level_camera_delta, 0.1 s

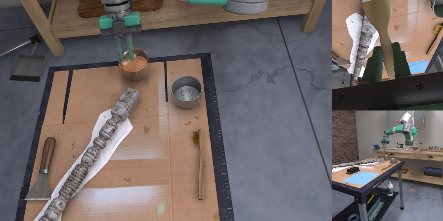R -184 658 596, 2 88 -47, 100 1 7, 17. Camera 1664, -9 85 52, 99 10 0

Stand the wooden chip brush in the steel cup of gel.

R494530517495501499483
